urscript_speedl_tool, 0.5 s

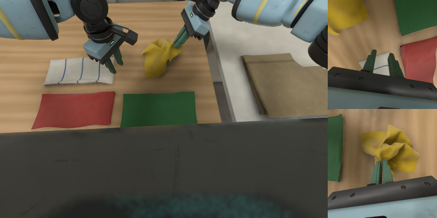R 49 404 447, -52 84 -11, -23 -1 97, 5. L -161 398 338, 0 100 1, -48 1 -88, 30. Base. Head -3 66. Camera 1304, 0 91 41, 100 0 0

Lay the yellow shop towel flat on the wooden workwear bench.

speedl(in_tool([0.001, 0.000, 0.000, 0.00, 0.03, 0.01]), a=5) # right
rq_move(240) # right
speedl(in_tool([0.103, -0.120, 0.051, 0.00, 0.01, 0.10]), a=5) # left
rq_move(185) # left
set_base([0.000, 0.000, 0.000])
set_head([0.00, 0.00])
